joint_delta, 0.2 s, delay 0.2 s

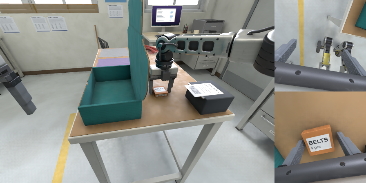R joints 105 28 -111 70 -72 82 -142, 551 -186 15, 0 0 -100, 0 -100 0, 79. L joints -20 130 38 116 128 -84 44, 349 254 148, 0 0 -100, 0 -100 0, 110. Torso joints 238. Base. Head -9 36. Camera 127 -13 327, 80 -12 -58, -15 -99 0

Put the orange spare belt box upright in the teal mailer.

R500500500500500500500494 B500500500
